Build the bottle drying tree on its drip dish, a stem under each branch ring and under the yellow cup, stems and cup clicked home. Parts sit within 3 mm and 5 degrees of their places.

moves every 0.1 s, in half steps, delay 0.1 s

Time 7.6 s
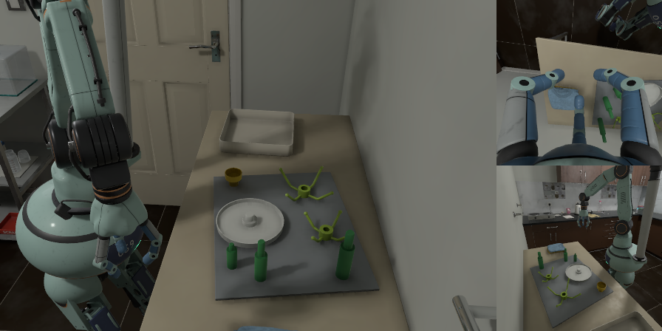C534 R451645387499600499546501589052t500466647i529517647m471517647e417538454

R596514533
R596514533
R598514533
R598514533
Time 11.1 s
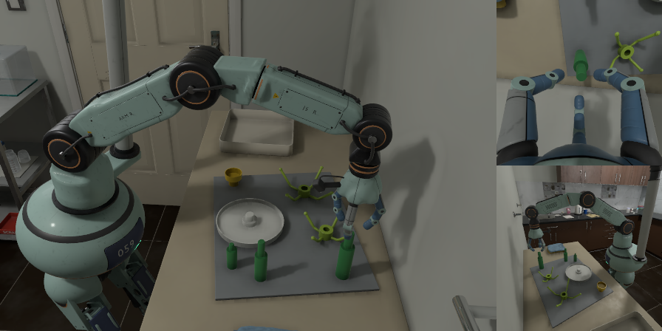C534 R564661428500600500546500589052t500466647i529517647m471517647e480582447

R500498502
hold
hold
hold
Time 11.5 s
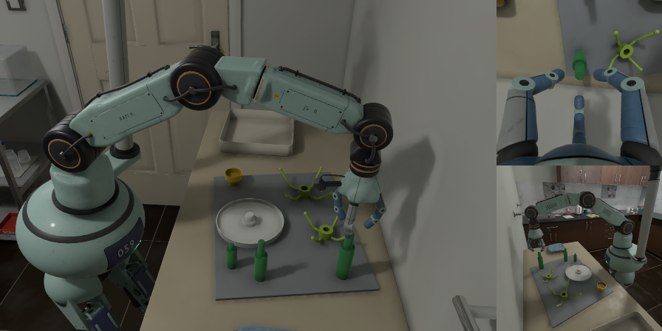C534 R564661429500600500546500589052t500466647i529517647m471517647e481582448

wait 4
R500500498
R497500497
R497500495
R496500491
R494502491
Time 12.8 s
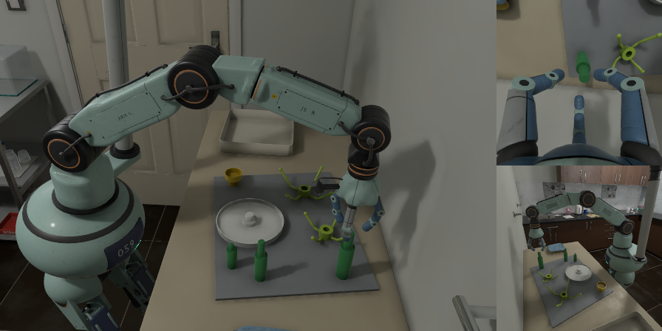C534 R562662426500600500546500589052t500466647i529517647m471517647e480581447

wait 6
R500500502
R503500503
R504500507
R504500509
R506500509
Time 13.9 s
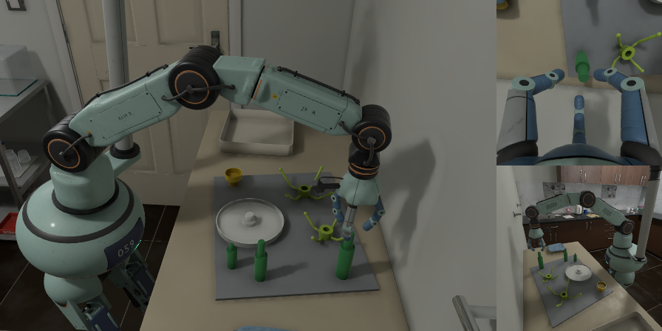C534 R563662427500600500546500589052t500466647i529517647m471517647e480582447

R506502507
R503502505
hold
hold
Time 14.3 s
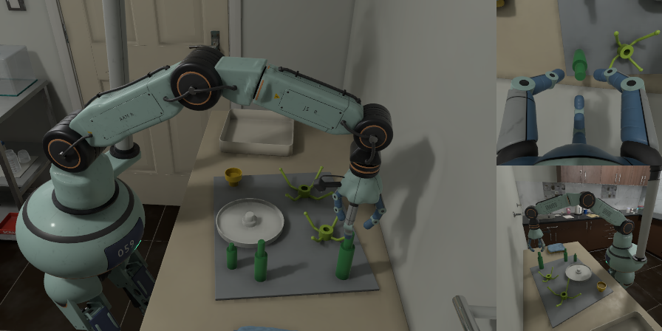C534 R564662429500600500546500589052t500466647i529517647m471517647e481582448

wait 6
R500500498
R497498497
R496498493
R494500491
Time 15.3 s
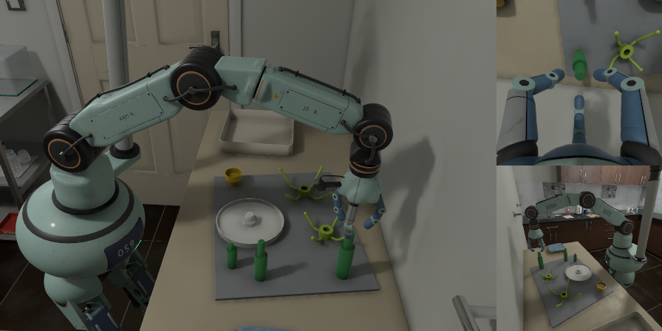C534 R564662428500600500546500589052t500466647i529517647m471517647e480582448

R494500491
R496498493
R499500494
hold
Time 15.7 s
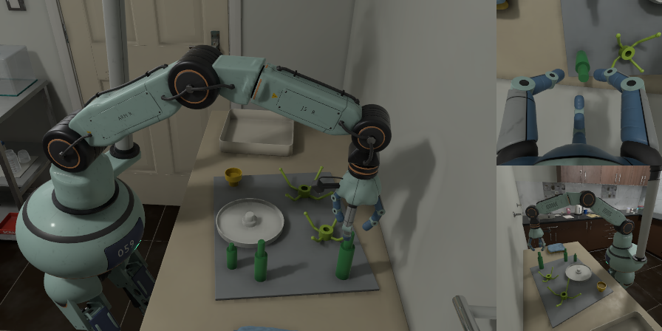C534 R563661427500600500546500589052t500466647i529517647m471517647e480581447

hold
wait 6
R500500502
R501500504
R504500507
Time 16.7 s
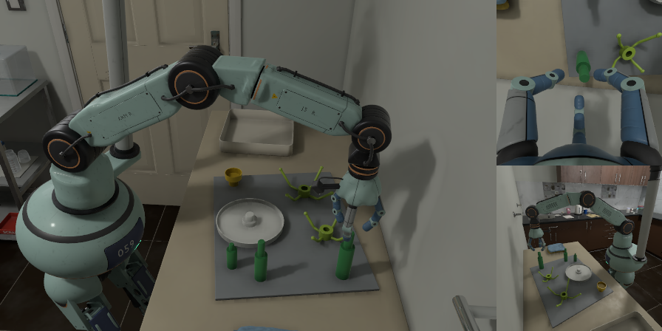C534 R563661426500600500546500589052t500466647i529517647m471517647e480581447

R504500509
R504502509
R504500509
hold
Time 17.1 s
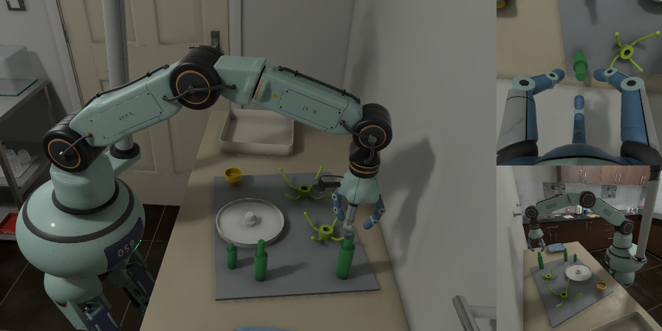C534 R564662428500600500546500589052t500466647i529517647m471517647e480582447

R501500504
hold
R500500500
hold
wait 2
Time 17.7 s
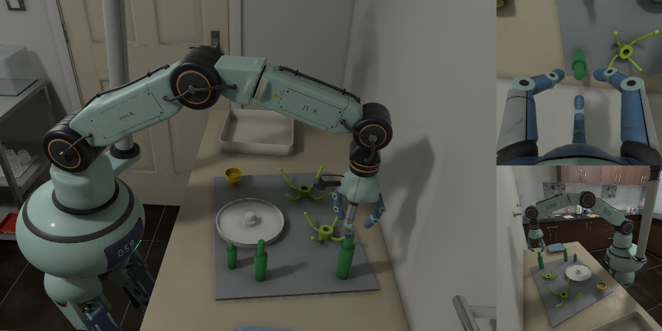C534 R564661429500600500546500589052t500466647i529517647m471517647e480582448

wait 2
R500514500
R500530500
R500546500
R500558500
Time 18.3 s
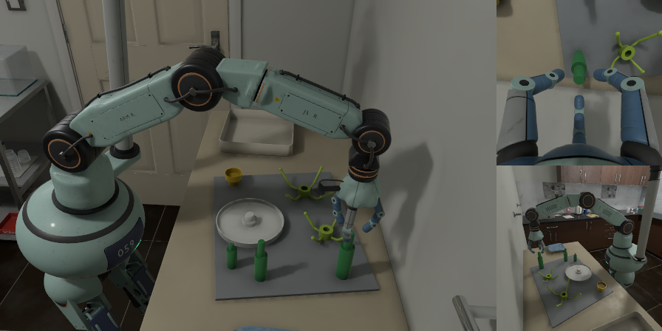C534 R564666429500600500546500589052t500466647i529517647m471517647e481583448

R500566500
R500562500
R500548500
R500532500t500505500i495497500m505497500
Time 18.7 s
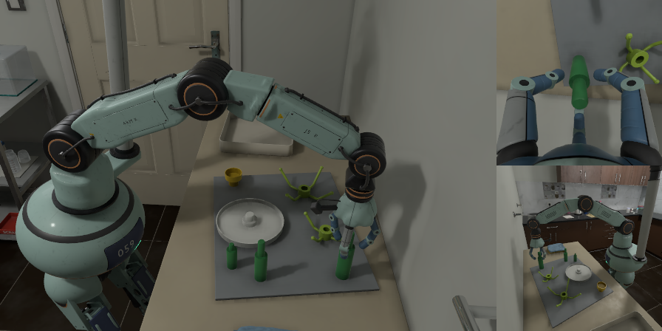C534 R564679429500600500546500589052t500466647i529517647m471517647e483588447

R500520500
R500512500t500505500
Rt500505500i496498500m504498500
Rt500508497i490494496m510494496
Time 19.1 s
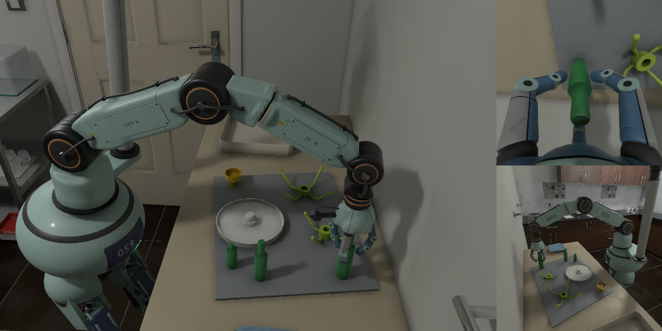C534 R564683429500600500546500589041t500471647i525514647m475514647e484590447

Rt500504500i496498500m504498500
Rt500504500i496498500m504498500
Rt500505498i493496497m507496497
Rt500518491i477487486m523487486
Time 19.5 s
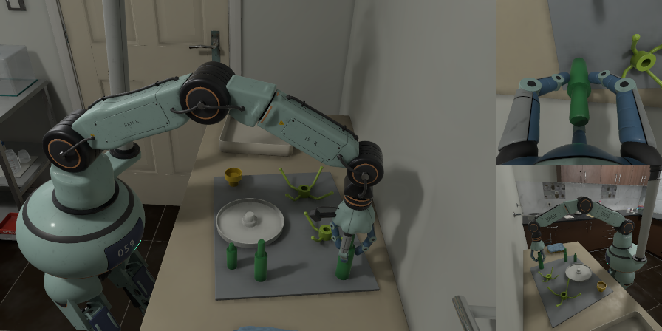C534 R564683429500600500546500589032t500476646i521512647m479512647e484590447

Rt500528483i465480473m535480473
Rt500530482i464479471m536479471
Rt500529483i465480472
Rt500528484
Rm535479472
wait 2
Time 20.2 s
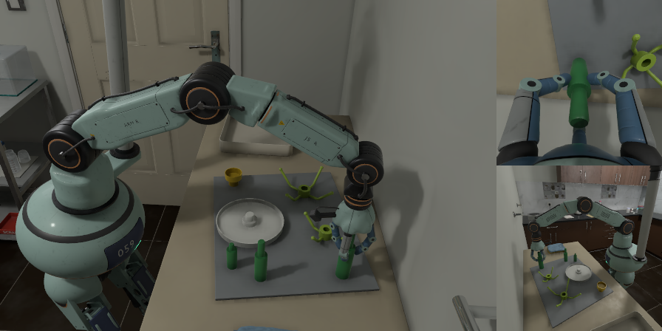C534 R564683429500600500546500589028t500478645i519511645m481511645e484590447

R500488500
R499478502
R493472506
R484472512
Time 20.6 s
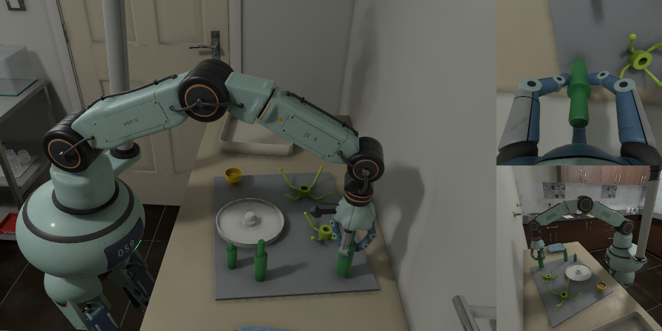C534 R564680429500600500546500589028t500478645i519511645m481511645e484588447

R465466527
R446464543
R432466553
R427472556500500502500
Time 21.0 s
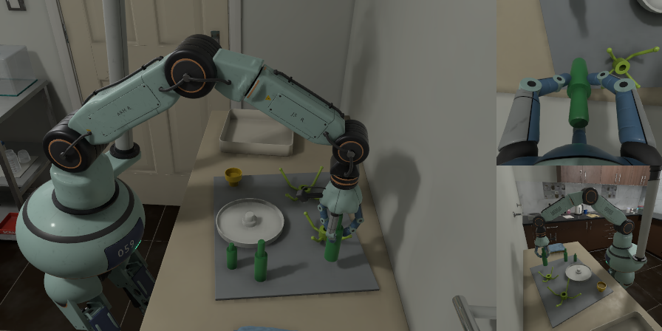C534 R555673436501600500546500589028t500478645i519511645m481511645e478577450

R425476558
R424480561
R424486561
R422490561
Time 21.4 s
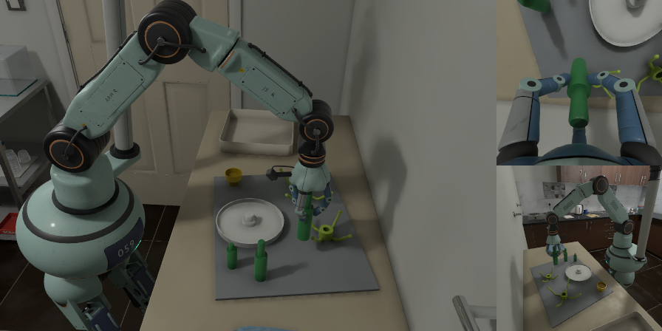C534 R538668450501600500546500589028t500478645i519511645m481511645e466562456

R421492559
R424496561
R424500561500500502500
R423502559
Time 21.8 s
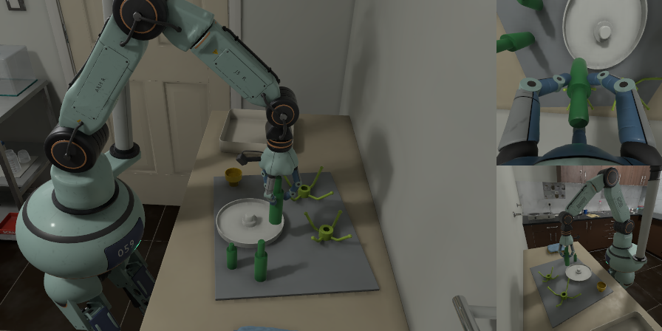C534 R521667463501600500545500589028t500478645i519511645m481511645e454552461

R436504550
R450504540
R467504526
R481502515
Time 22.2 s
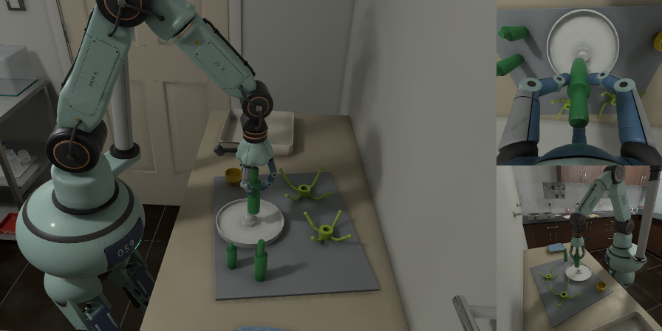C534 R508668474501600500545500589028t500478645i519511645m481511645e445546465

R491500506
R499500502
hold
R500500500
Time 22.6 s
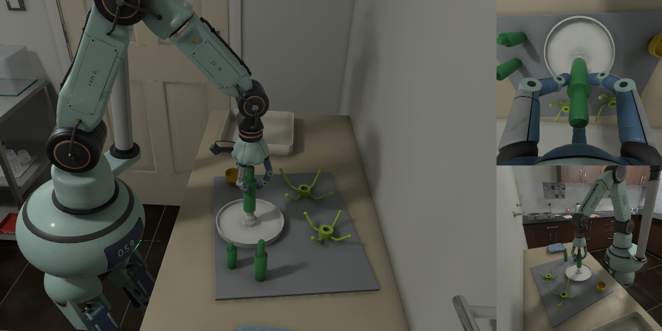C534 R506669475500600500546500589028t500478645i519511645m481511645e444546465

hold
hold
hold
R500506502498500499500
R501514504
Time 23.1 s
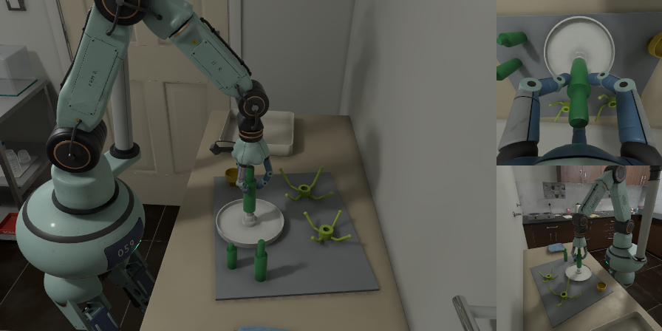C534 R506669475500600500546500589028t500478645i519511645m481511645e444546465

R501518504498500499500
R500520500
R500518498
R500518498
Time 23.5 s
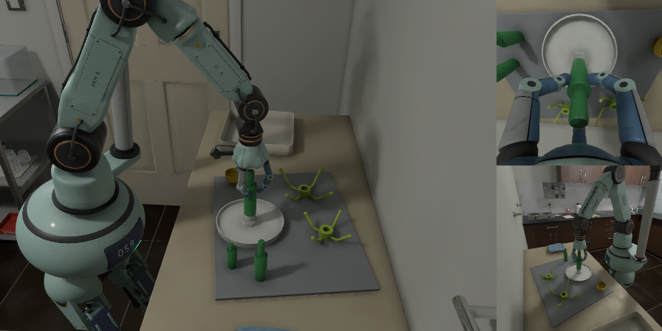C534 R507673475501600499545501589028t500478645i519511645m481511645e446547466

R500522500
R498526500
R500518500
R500506500
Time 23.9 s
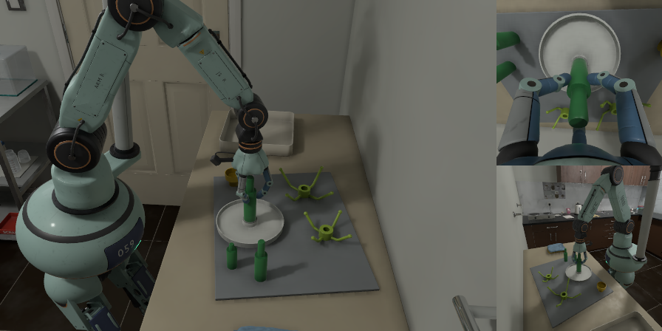C534 R506678475501600499545501589028t500478645i519511645m481511645e449549466

hold
hold
R500506500i466480474m536480472
R500512500
R500518500
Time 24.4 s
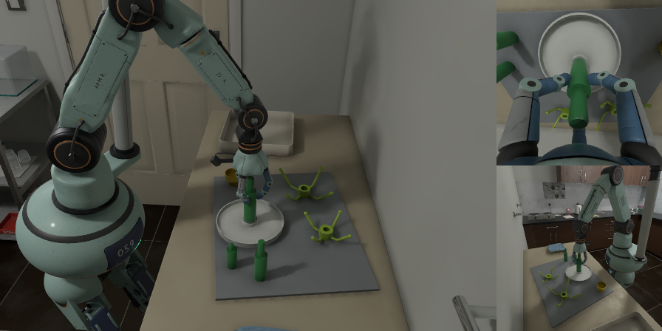C534 R507678475501600499546500589028t500478645i519511644m481511645e450549466

R500522500
R500522500
hold
R500514500
R500506500
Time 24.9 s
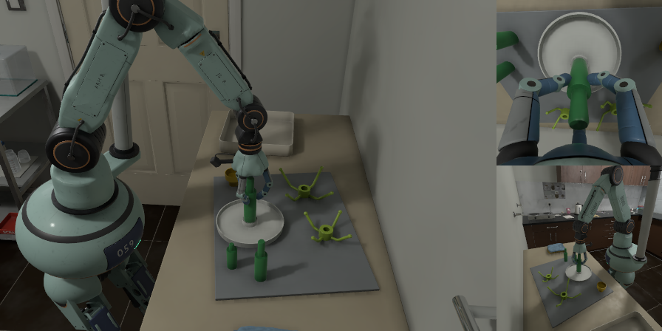C534 R507678475502600499546500589027t500478644i519511644m481511644e450549466

R500500500
R500494498
R500494498
R500494500i465480473m535479473
hold
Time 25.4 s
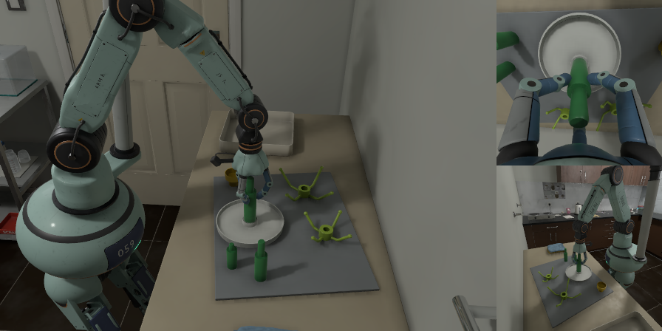C534 R507678475501600499546501589028t500478645i519511645m481511645e450549466

hold
R500496500t500515493i480488489m520488489
R500498500t500500499i499500500m501500500
Rt500498500i502501500m499501500
R500500498t500496500i503502500m497502500
Rt500494500i506503500m494504500
Rt500492501i507504500m492504500
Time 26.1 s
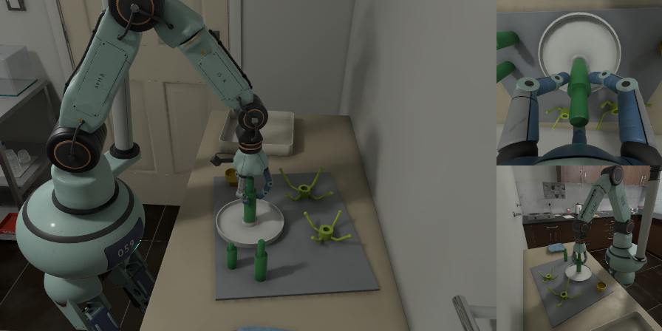C534 R507678475501600499545500589035t500474645i522513645m479513645e450549466

Rt500495501i506503501m494503501
R500498500
R500488502t500499501i501501501
R500474502
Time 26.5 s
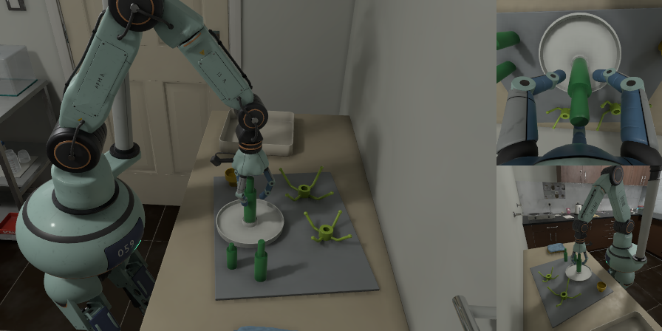C534 R507677475501600499545501589048t500468646i528516646m472516646e450549466

R500454500
R500438500t500497500i503502500m497501500
R503426503
R508422506
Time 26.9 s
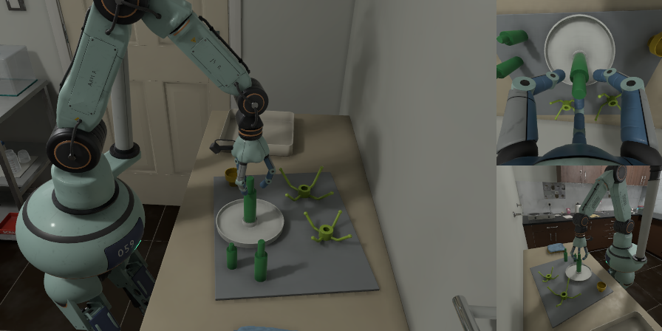C534 R507666475501600499546500589051t500466646i529517647m471517646e443545466

R518436514m499501500
R528458522
R540488532500498502500
R551510542
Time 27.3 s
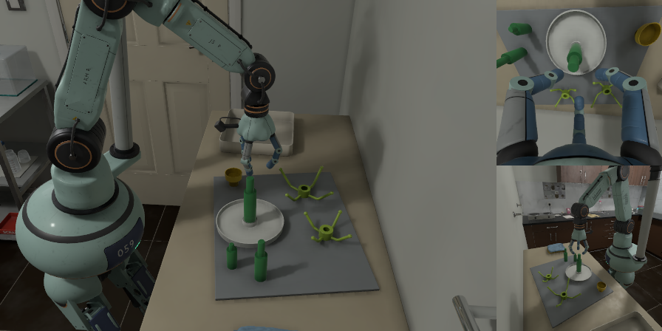C534 R511654479501600499545501589055t500465646i531518646m469518646e438543466

R558530548
R561544549502500500500
R561554551
R561560549
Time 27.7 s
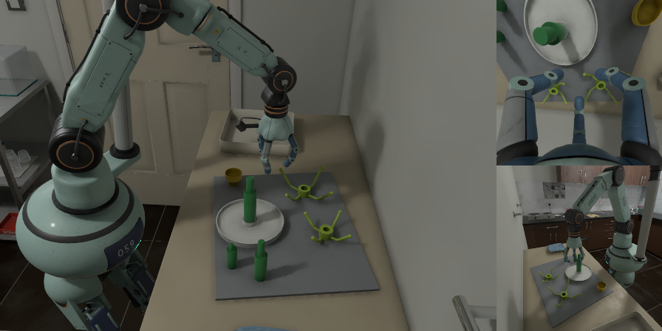C534 R524661490500600499545501589055t500465646i531518646m469518646e451550471

R563562551502498500500
R563562551
R563558551
R561554549
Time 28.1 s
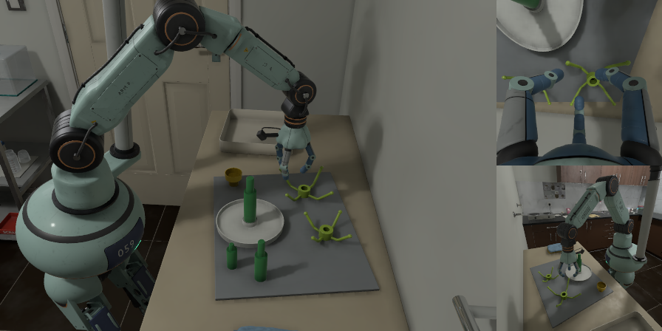C534 R538674501499600500544501590055t500465646i531518646m469518646e467563478

R551542542
R541530534
R526516523
R515508513
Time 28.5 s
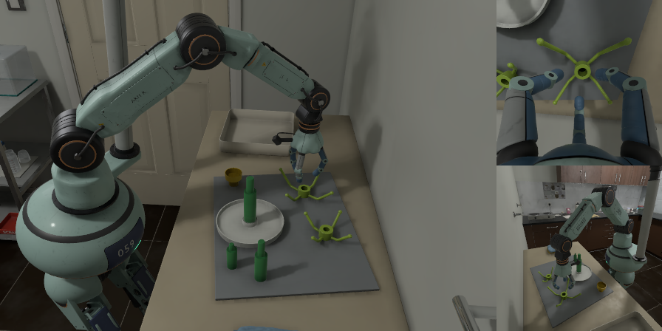C534 R548682510499600500544501590055t500465646i531518646m469518646e477575484

hold
R502502501
R502500500
hold
hold
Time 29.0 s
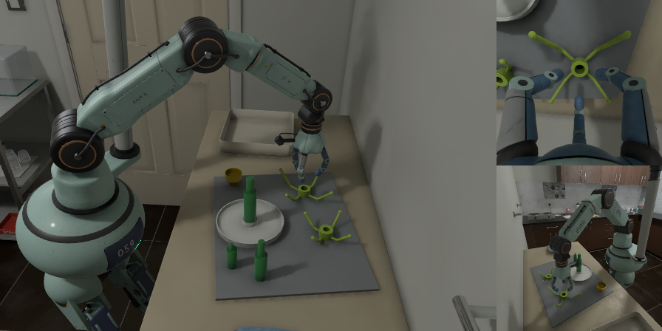C534 R550683511500600500544500590055t500465646i531518646m469518646e478578486

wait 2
R500514502
R500530502
R500548502
R499558502
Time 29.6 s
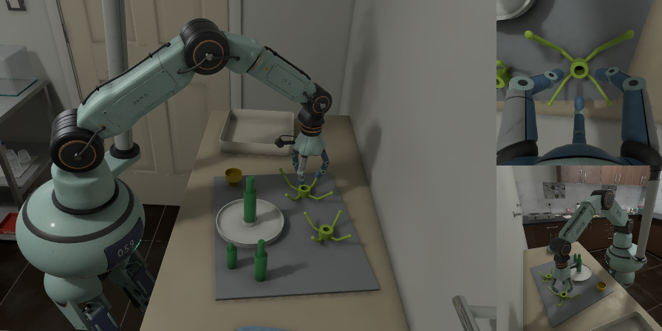C534 R550686511500600500544500590055t500465646i531518646m469518646e479579486

R500548500
R500532500t500504500i496497500m504498500
R500520500
R500510500t500504500m504498500
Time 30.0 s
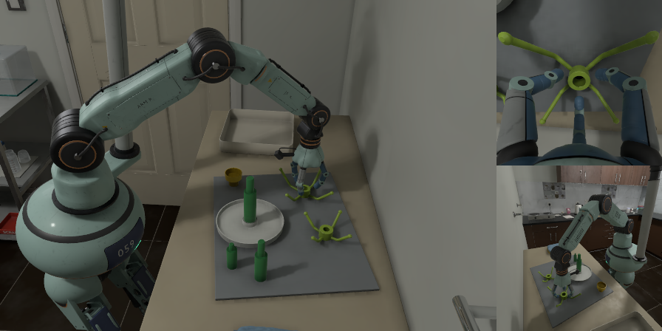C534 R550696511500600500544500590054t500465646i531518646m470518646e482585487

R500504500t500504500i496498500m504498500
Rt500504500i496498500m504498500
Rt500508498i490494497m510494497
Rt500504500i496498500m503498500
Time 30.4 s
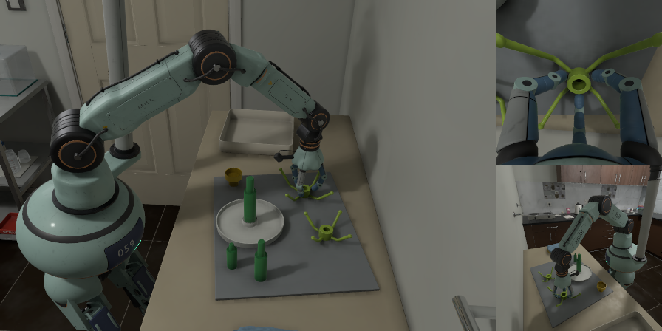C534 R550698511500600500544500590043t500471646i526515646m475515646e482585487

Rt500504501i497498501m503498501
Rt500504499i494497498m506496498
Rt500517492i478487488m522487488
Rt500528483i465480474m534480474
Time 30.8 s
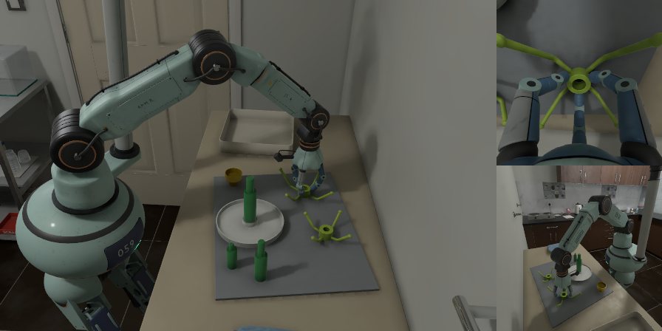C534 R550698511500600500544500590034t500475647i522512647m479513647e482585487

Rt500530482i464479472m536479472
hold
Rt500528484
hold
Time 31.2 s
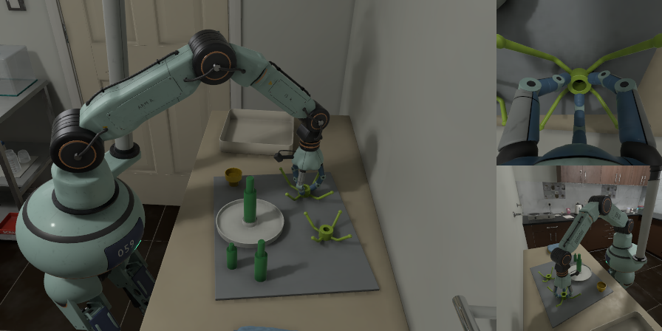C534 R550698511500600500544500590030t500477645i520512645m481512645e482585487

hold
R500488500
R500476498
R495466495500502500500
R487458489500506500500
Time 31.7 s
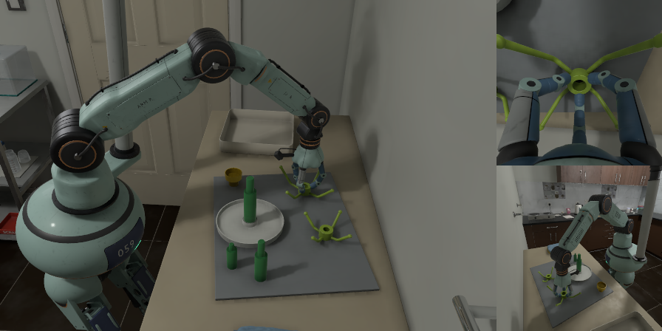C534 R550695511500600500544500590030t500477645i520512645m481512645e481584487

R477440479500516500500
R465428471500526502500
R457426465500532502500
R452428462499532502500
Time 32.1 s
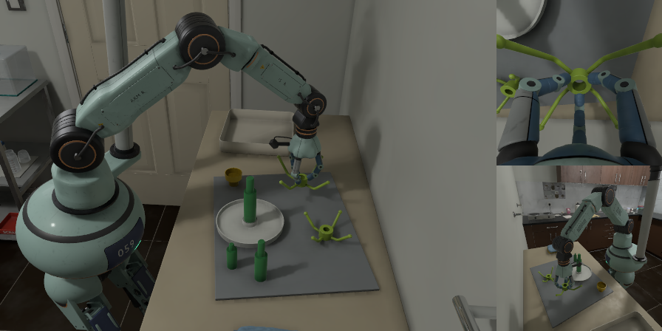C534 R545683507500600500554499584030t500477645i520512645m481512645e475573483

R450430460499532502500
R449434458500532500500
R446438455500532500500
R444442452499532502500
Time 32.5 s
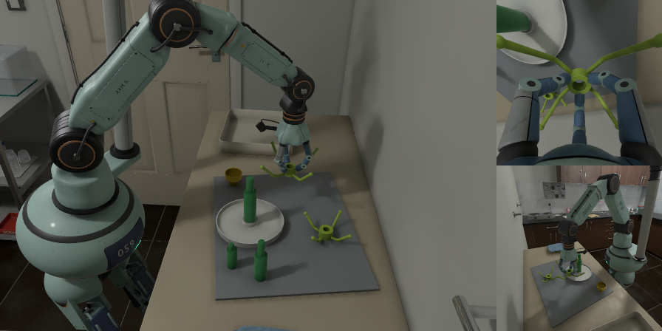C534 R534668498501600500573499568030t500477645i520512645m481512645e463559476

R441448450499530502500
R439454451500530502500
R437462449500530502500
R437470449499528502500
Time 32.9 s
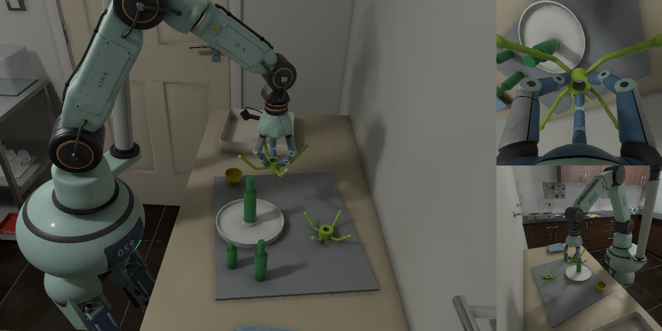C534 R521656487501600501587499549030t500477645i520512645m481512645e448548470

R446480455499522502500
R459490464499516502500
R472496476
R485498487
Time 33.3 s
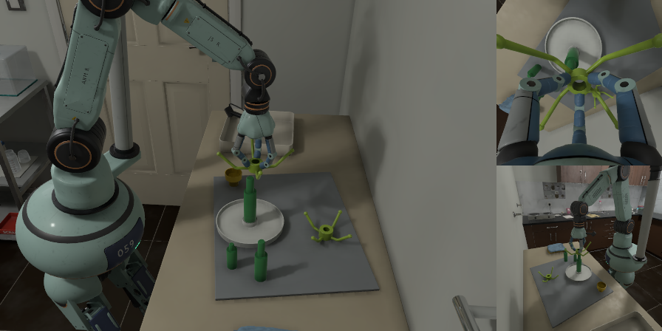C534 R509651477500600500594499533030t500477645i520512645m481512645e436542465

R493500496500500500500
R497500497
R500500498
hold
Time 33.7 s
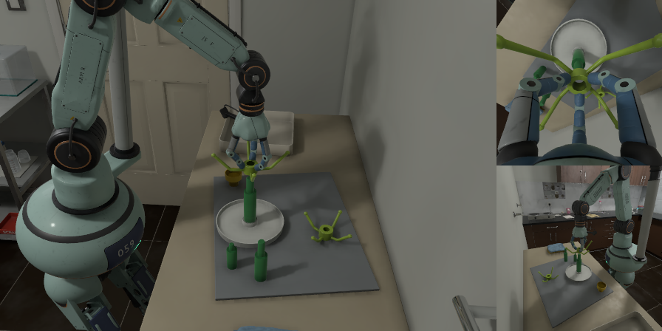C534 R506651476500600500595500533030t500477645i520512645m481512645e434542464

hold
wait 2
R500508500
R500514498
R500518498
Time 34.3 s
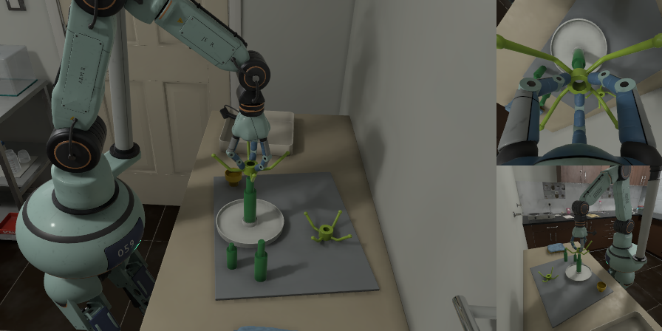C534 R507652476500600500595500533030t500477645i520512645m481512645e434542465

R500520498
R500518500
R500518500
R500524500
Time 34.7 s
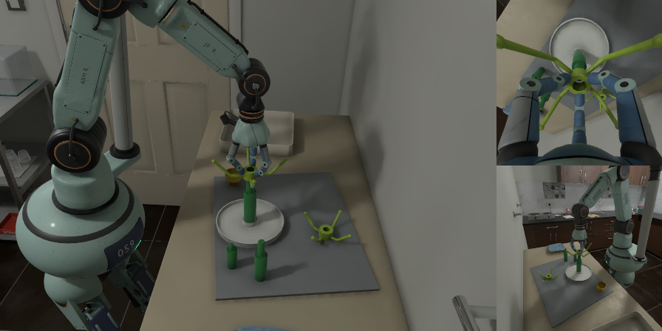C534 R507656475500600500595500533030t500477645i520512645m481512645e437543465

R500532500
R500534500
R500532500
R500526500
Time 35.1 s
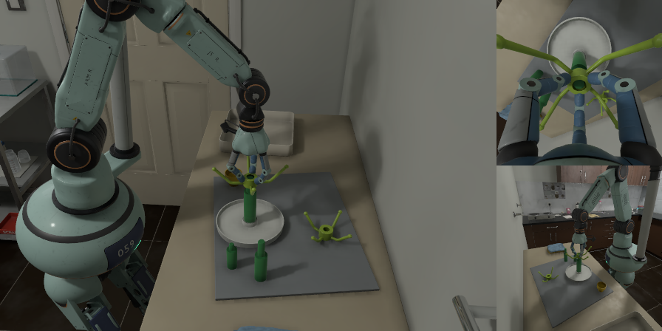C534 R507663475500600500594500533030t500477645i520512645m481512645e440544465

R500518500
R500512500
R500508500
hold
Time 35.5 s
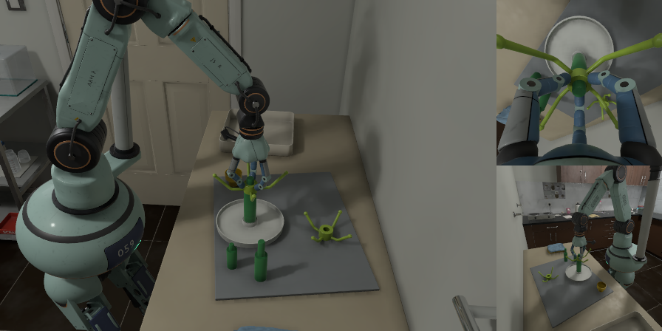C534 R507667475500600500594500533030t500477645i520512645m481512645e443546465

hold
Rt500515494i480488489m520489489
R500500500t500499500i499500500m501500500
Rt500498500i502501500m498501500
Rt500496500i503502500m497502500
Rt500493500i506504500m493504500
Rt500491501i508504501m492504501
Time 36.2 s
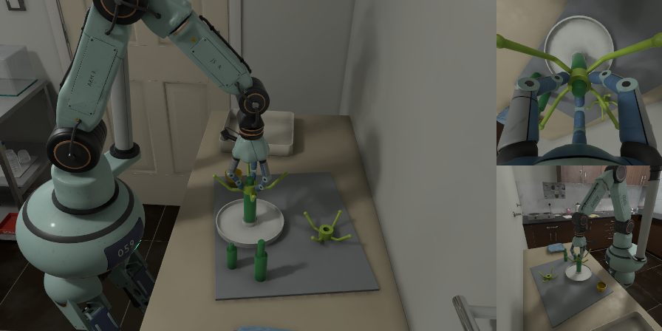C534 R507667475500600500595500533035t500474645i522513646m478513645e443546465

Rt500494501i506503501
R500496500t500499501i502501501m498500501
R500484500
R500470500
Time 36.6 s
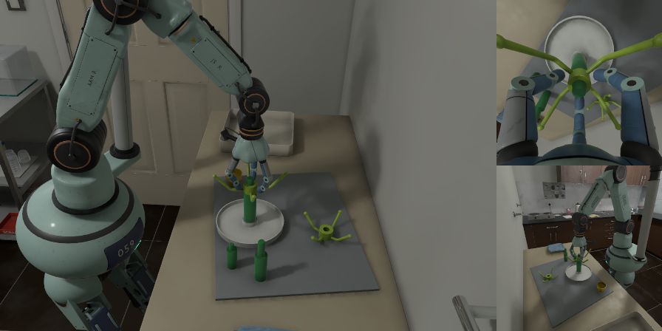C534 R507667475500600500595500533051t500467646i529517646m471517646e443545465

R500454498
R500440492
R503432479
R506434464
